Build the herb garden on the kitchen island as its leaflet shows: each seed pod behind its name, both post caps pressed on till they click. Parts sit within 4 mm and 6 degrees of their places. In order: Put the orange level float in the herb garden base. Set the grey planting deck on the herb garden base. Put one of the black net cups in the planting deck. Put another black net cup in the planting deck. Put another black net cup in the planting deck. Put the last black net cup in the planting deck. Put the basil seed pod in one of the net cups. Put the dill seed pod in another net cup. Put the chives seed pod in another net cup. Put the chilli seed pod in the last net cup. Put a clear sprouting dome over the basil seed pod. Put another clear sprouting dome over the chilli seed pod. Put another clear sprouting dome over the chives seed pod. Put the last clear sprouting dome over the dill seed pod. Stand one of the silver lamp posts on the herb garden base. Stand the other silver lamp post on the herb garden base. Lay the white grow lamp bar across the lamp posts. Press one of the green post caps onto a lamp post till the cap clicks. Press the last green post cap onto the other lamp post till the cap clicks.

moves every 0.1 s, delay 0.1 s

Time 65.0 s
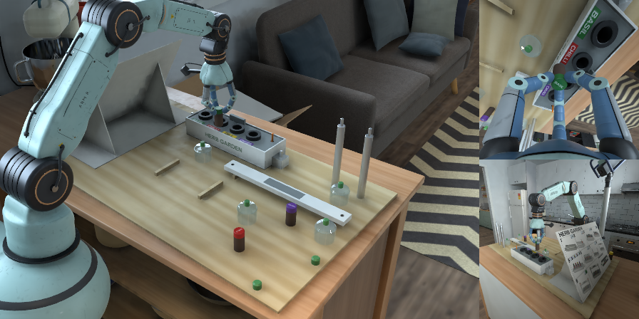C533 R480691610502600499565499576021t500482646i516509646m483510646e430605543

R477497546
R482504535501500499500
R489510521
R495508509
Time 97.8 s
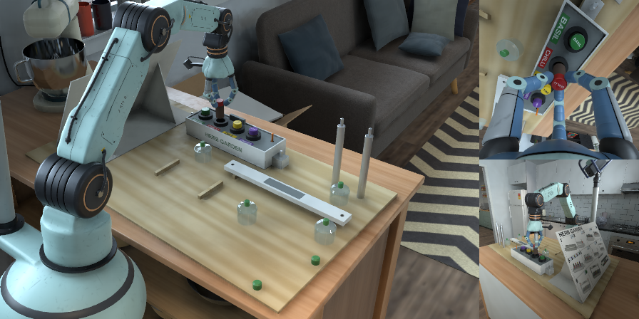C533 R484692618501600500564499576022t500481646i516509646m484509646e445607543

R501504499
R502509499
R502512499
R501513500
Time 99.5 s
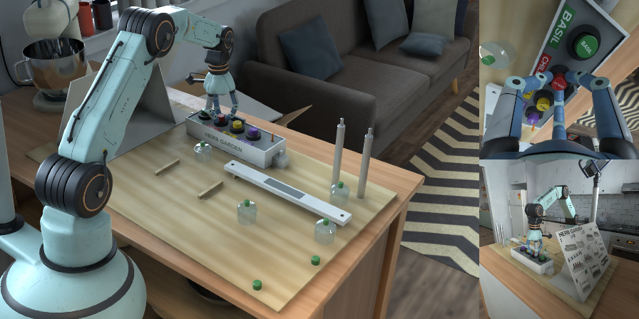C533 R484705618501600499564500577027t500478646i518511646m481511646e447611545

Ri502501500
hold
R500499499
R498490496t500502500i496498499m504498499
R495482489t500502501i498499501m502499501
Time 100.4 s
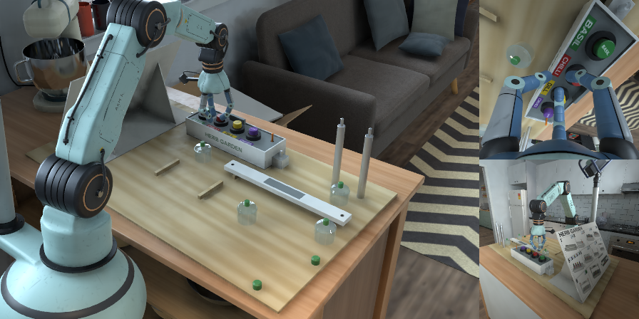C533 R478700604501600500564499577027t500478647i518510646m482510646e442597533

R484512462t500501500
R489511475
R494507488
hold
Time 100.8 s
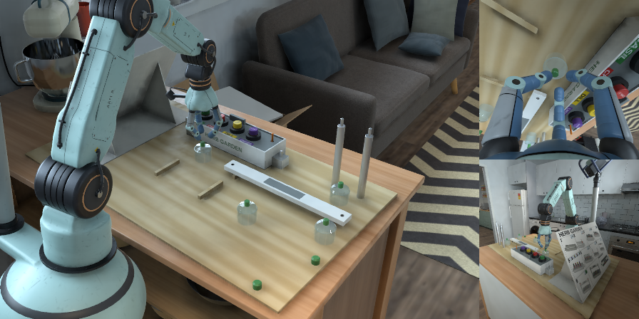C533 R472705590501600500564500577027t500479647i519510646m482511647e439592526

R500500500
hold
hold
R501506500
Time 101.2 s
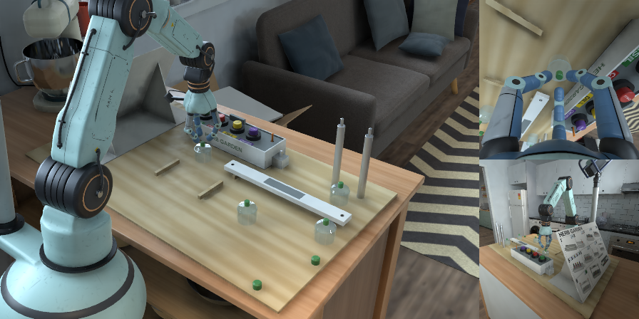C533 R472705589500600500564500577027t500479647i519510646m482511647e439592526

R501512501501501500500t500505500i496498500m505497499
R501513501
R500509500500500500500t500505500i496498500m505497500
R500505500t500505500i496498500m504498500
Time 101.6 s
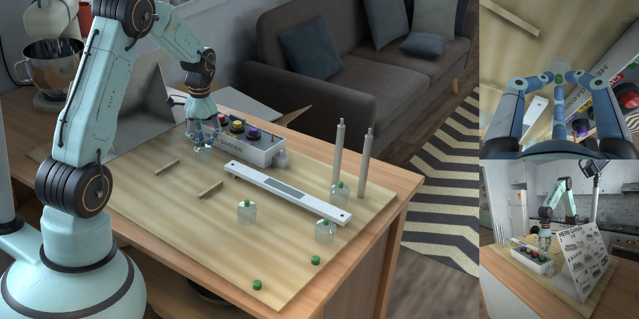C533 R472710589500600500565500576018t500483647i516509646m486508646e440593528

Rt500505500i496498500m504498500
Rt500505500i496498500m505497500
Rt500505500i496498500
Rt500502499i498499499m502498499
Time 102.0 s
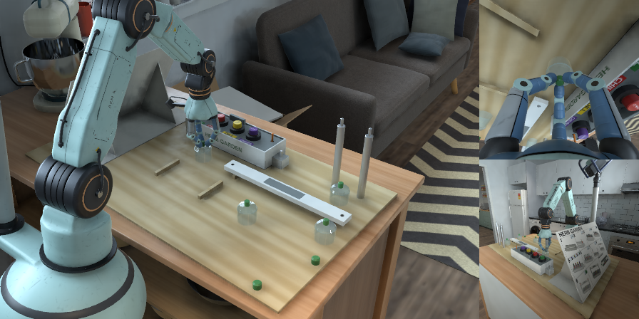C533 R472710590500600500565500576011t500487647i513507647m489507648e440594528

Rt500505497i494496496m506496496
Rt500508495i490494494m510494493
Rt500509495i489494494m511494493
R500498500
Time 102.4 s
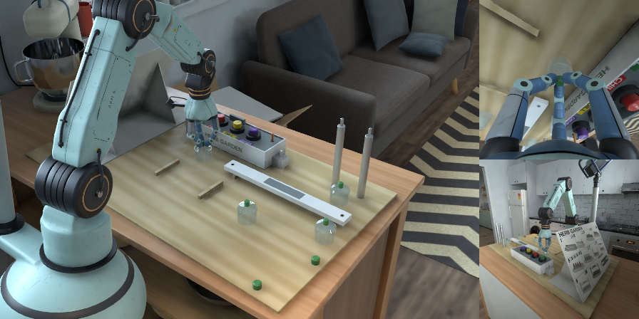C533 R472710590500600500565500576009t500488646i512507646m490506646e440594528

R500489500
R500478502
R500468510
R500463519
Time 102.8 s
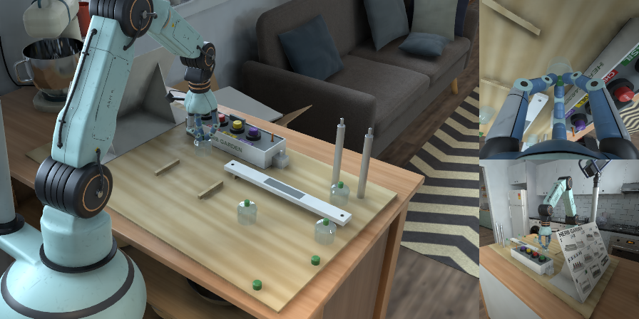C533 R472702591500600500565499576009t500489646i512507646m490506646e438591526

R500468530
R500476539
R500484545501500500500
R500489548
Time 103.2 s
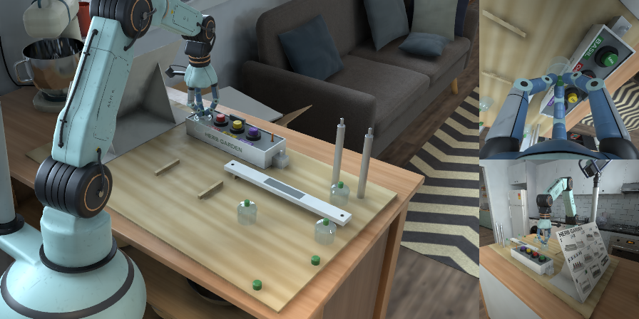C533 R472690607500600500565499576009t500489646i512507646m490506646e439596532

R500494549
R500497546
R500505533
R500510520501500499500
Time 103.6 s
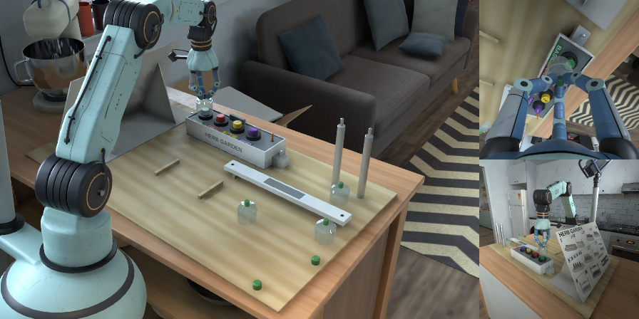C533 R472689626500600500565500576009t500489646i512507646m490506646e441608546

R500508508
hold
R500500500
hold
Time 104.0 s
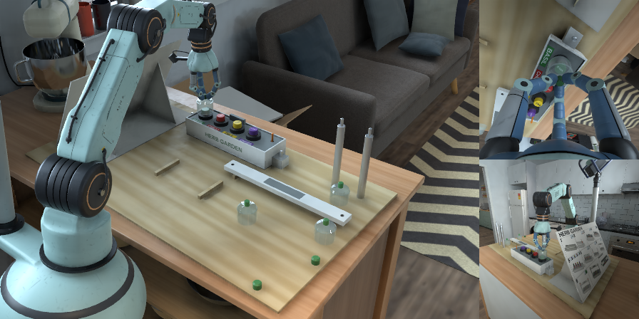C533 R472691628501600501565498576009t500489646i512507646m490506646e441610547

hold
hold
R500504501500500501500
R500507502
R501509501
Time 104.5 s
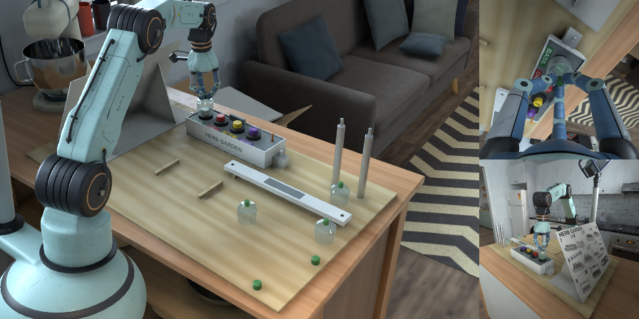C533 R472692628501600501565499576009t500489646i512507646m490506646e441611548

R500508500
R500507500
R500506500
R500504500t500507496i490493494
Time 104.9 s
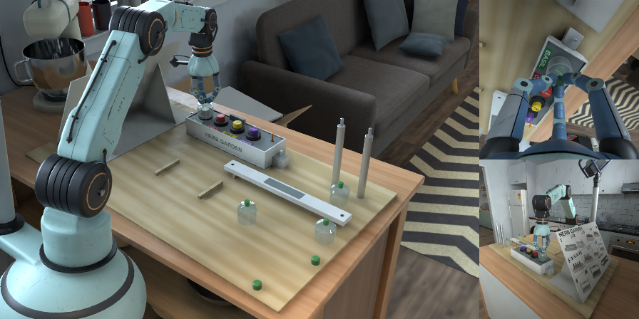C533 R472696628500600501565499576009t500489646i512507646m490506646e442611549

hold
hold
hold
Rt500504498i495497497m505497497
Rt500501500i500501500m500500501
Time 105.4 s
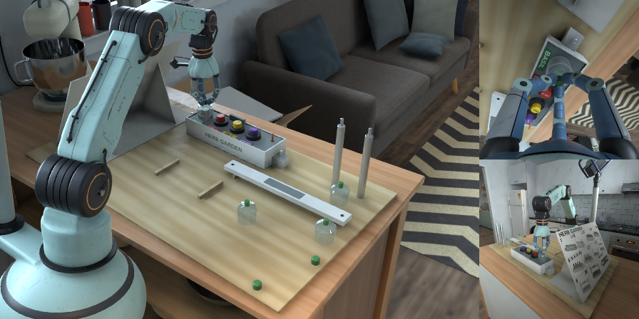C533 R472697628500600501565499576009t500488646i512506646m490506646e442611549

Rt500498500i502501500m498501500
Rt500496500i504502500m497502500
Rt500494500i505502500m495503499
Rt500495500i504503500m495503500
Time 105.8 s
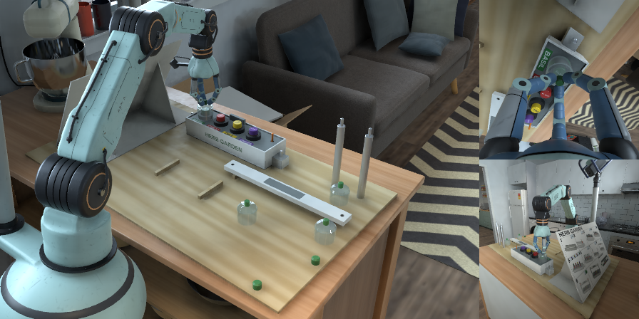C533 R472697628500600501565499576015t500485646i515508646m487507646e442611549

Ri501501500
hold
R501494498t500497500i501501500m498501500
R502484493m498501500
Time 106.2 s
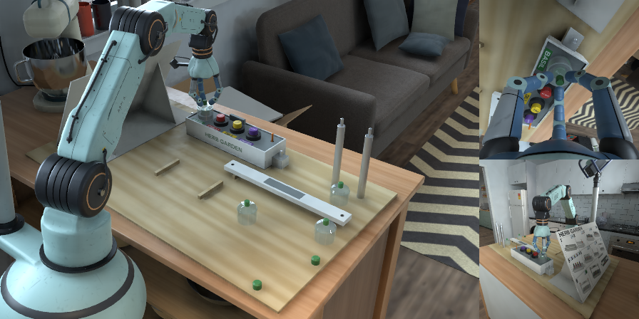C533 R472696628500600501565499576023t500481646i517510646m483510647e442611548

R505481480
R511489463
R515498452
R515503448
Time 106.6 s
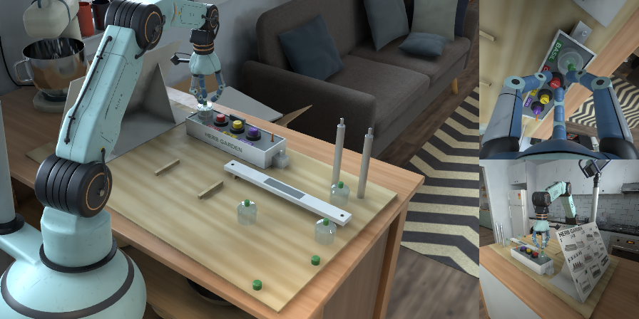C533 R476691614500600502565498576027t500478646i518511646m482511647e442601537

R515506448
R516507447
R516507447
R515507449
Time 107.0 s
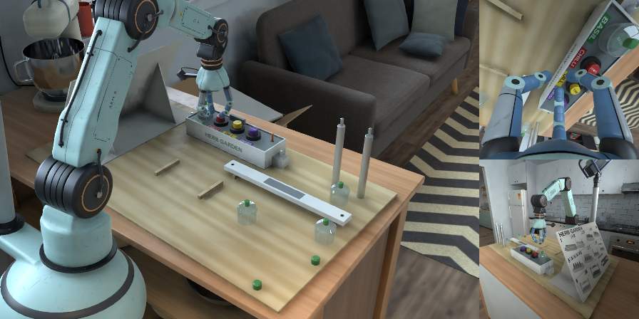C533 R483693591500600502565498576027t500478646i518511646m481511647e441591524

R515508448
R515508448498500500500
R515507449
R516507448
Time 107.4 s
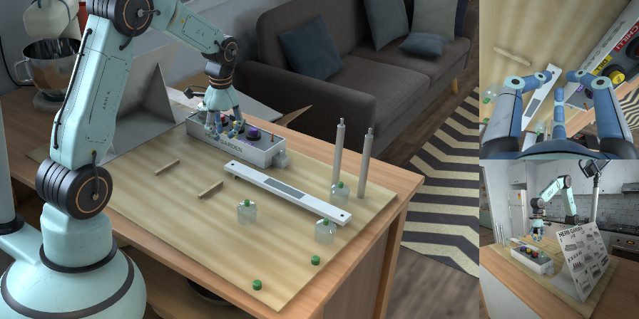C533 R490697568500600501565499576027t500478646i518511646m481511647e441586513

R515507449
R515507449
R516507449
R516507448
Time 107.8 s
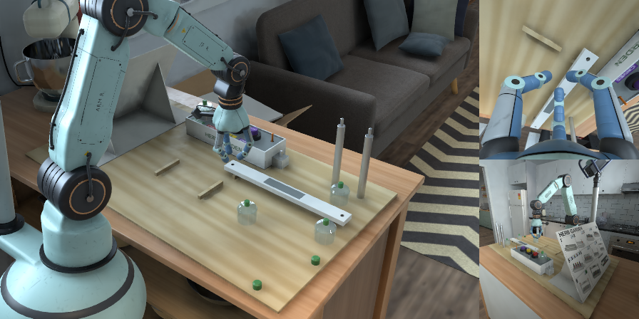C533 R496699548500600501565499576027t500478646i518511646m481511647e440583505

R516507448
R515507448
R513508454
R510509467
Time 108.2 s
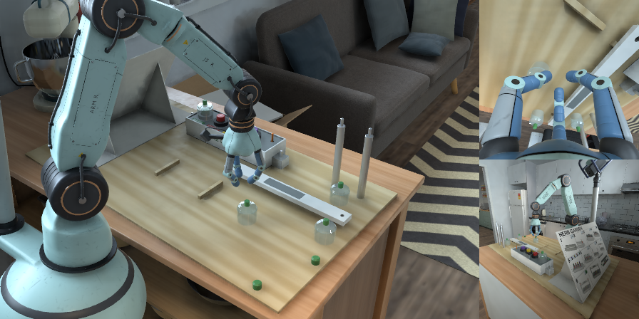C533 R502703526499600502565499576027t500478646i518511646m481511647e441582500

R507508481
R503504492
hold
hold
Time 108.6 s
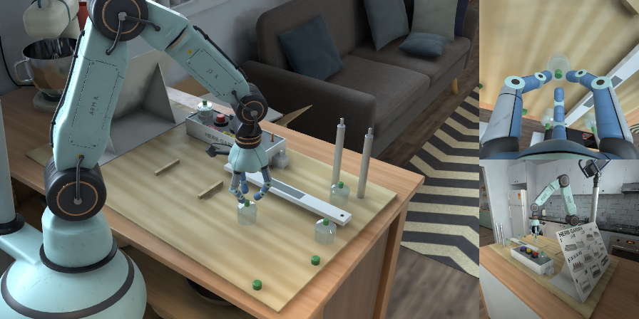C533 R504705518500600501565500576027t500478646i518511646m481511647e443583499

R500500501499499500500
hold
hold
hold
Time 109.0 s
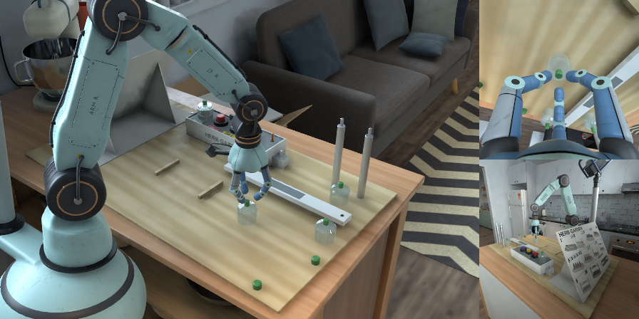C533 R504705518500600500564500577027t500478646i518511646m481511647e443583499

R499506500
R498512500500500499500t500505500i496498500m504498500
R499513501
R500509500m504498500
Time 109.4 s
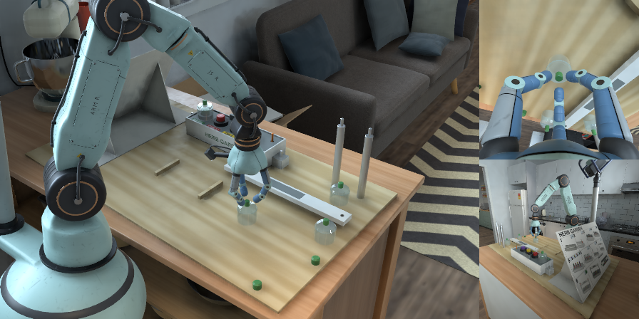C533 R504708519500600500564500577024t500480646i517510646m483510647e445584500

R500505500t500505500i496498500m505497500
Rt500505500i496498500
Ri496498500m504497500
Rt500505500i496497500m505497500
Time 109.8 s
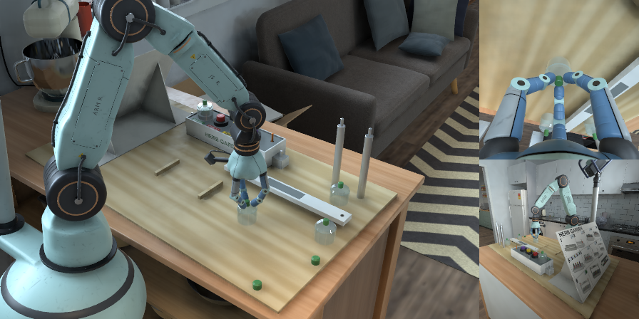C533 R504710519500600500564500577013t500486647i513508646m488507647e446584501

Rt500501500i500499500m502499500
Rt500504498i496497497m505497497
Rt500507496i491495495m509495494
R500500500t500509495i489494493m511493493
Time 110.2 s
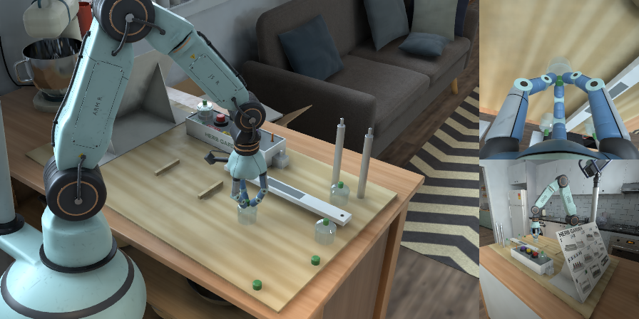C533 R504710519500600500564500577010t500488647i512507646m489506647e446584500

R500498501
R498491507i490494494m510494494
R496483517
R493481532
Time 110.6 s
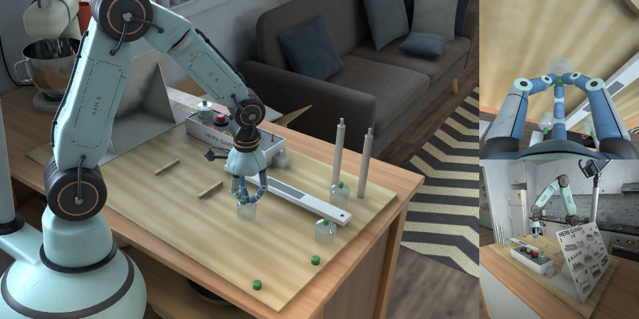C533 R503706522501600500564500577009t500488646i511506646m489506646e443583500

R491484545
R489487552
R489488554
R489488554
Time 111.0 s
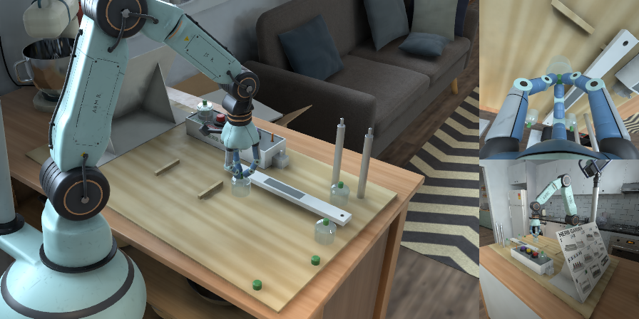C533 R499700543501600499564500577000t500492644i507504643m494504644e441584505

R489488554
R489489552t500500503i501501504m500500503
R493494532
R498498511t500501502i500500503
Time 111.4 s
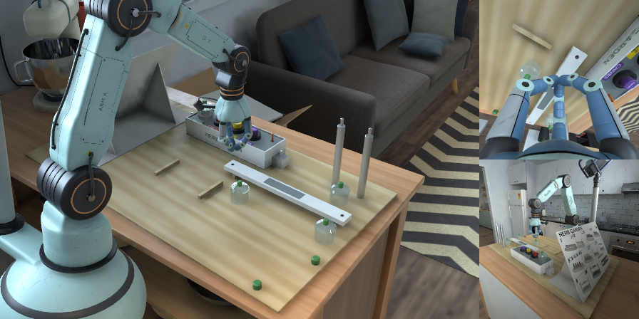C533 R495696563501600499564500577002t500491647i508505647m493504647e442586512

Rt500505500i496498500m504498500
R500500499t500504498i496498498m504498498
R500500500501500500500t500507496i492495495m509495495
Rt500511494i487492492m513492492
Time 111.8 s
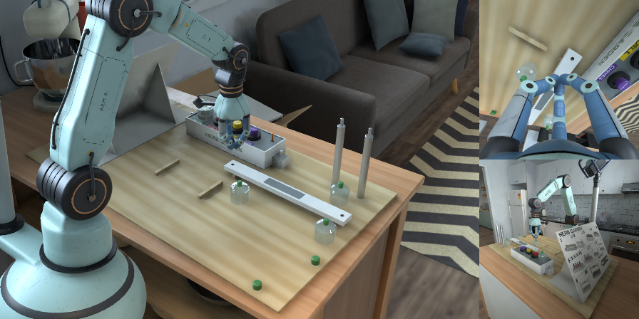C533 R495696563501600500564500577000t500493647i507504647m494504647e441586512

Rm513492492
hold
Rt500506496i491495494m509494494
Rt500496499i501501498m499500498
Rt500487500i510506500m489506500
Rt500486500i512507500m488507500
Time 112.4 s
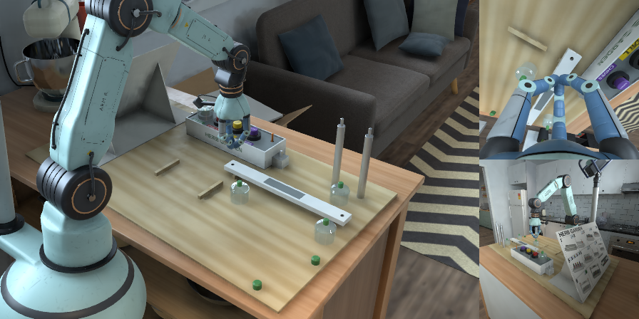C533 R495696563501600500564499577003t500489646i508505646m492504646e441586511

hold
hold
hold
hold
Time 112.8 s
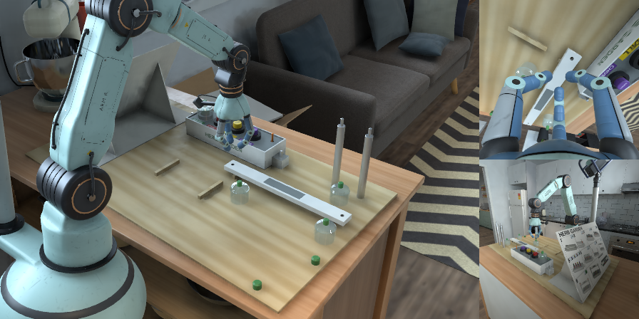C533 R495696563501600500564499577027t500479646i518511646m482510647e441586511

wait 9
R502503492
R504507483
R505511474
R507513467
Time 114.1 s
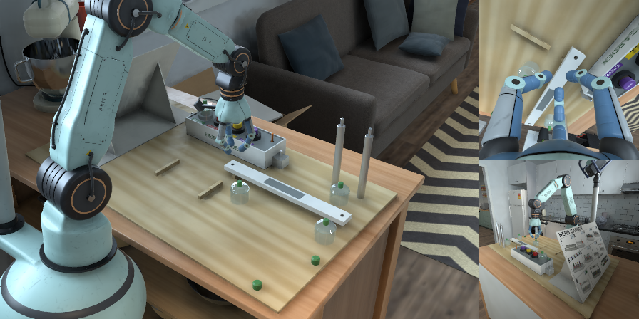C533 R496698558501600500564499577027t500479646i518511646m482510647e442585509

R507514464
R507514465499500500500
R506512472
R504508481
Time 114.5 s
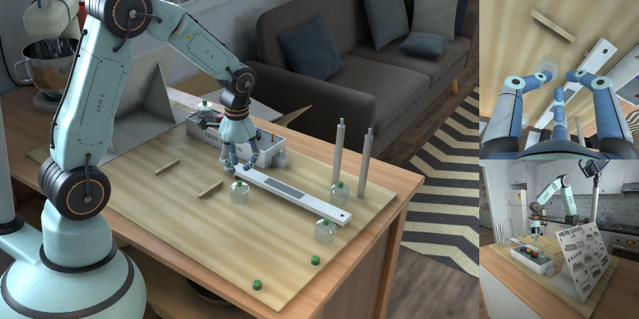C533 R499704543500600500564499577027t500479646i518511646m482510647e443585506

R502504489
hold
hold
hold
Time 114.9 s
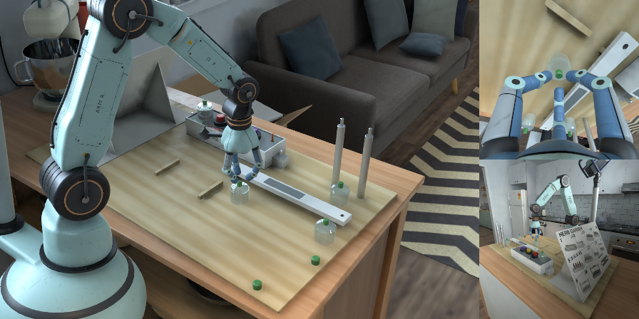C533 R500705539500600500564500577027t500479646i518511646m482510647e443585505

hold
R499507500
R498513500500501501500t500505500i496498500m504497500
R498513500
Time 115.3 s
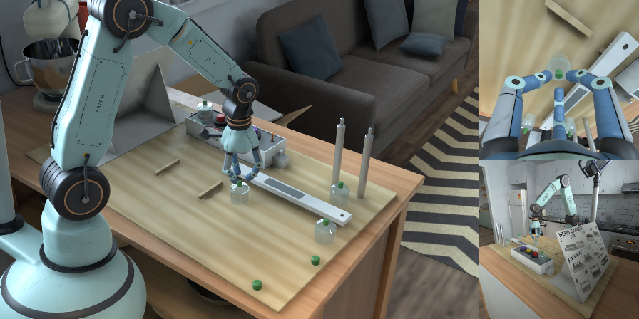C533 R499707539500600500564500577027t500479646i518511646m482510647e445585507

R500509500t500505500i496498500m505497500
Rt500505500i496497500m505497500
R500501500t500505500i496497500m505498500
Rt500505500i496497500m505498500
